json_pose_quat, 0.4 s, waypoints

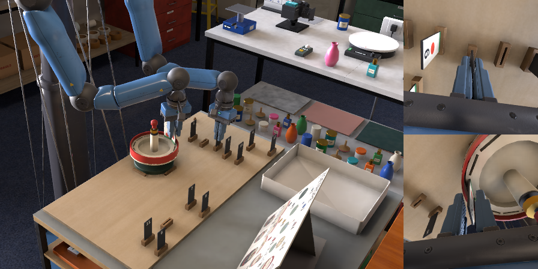R 401 65 128, -9 5 -99, -49 -87 0, 18. L 487 230 69, 0 -10 -100, -100 -1 0, 6. Base. Camera 1314 -1081 1066, -48 69 -54, 80 60 6
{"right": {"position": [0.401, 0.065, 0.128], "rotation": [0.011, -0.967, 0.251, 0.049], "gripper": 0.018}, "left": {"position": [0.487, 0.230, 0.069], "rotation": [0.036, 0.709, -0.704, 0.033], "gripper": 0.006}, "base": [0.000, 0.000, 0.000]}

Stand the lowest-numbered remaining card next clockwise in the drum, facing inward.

{"right": {"position": [0.409, 0.062, 0.174], "rotation": [0.074, -0.965, 0.251, 0.001]}, "left": {"position": [0.487, 0.231, 0.072], "rotation": [0.035, 0.709, -0.704, 0.034], "gripper": 0.000}}
